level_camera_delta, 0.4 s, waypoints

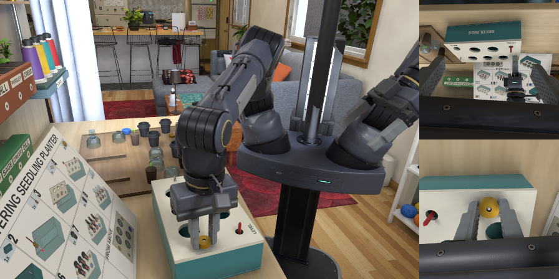R -3 402 438, 1 100 1, -92 1 -38, 25. L 320 240 586, -68 73 -5, 8 0 -100, 110. Base. Camera 1364, 1 41 91, 100 -2 0

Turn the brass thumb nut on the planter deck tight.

R501500500500505500510 L500500500 B500500500
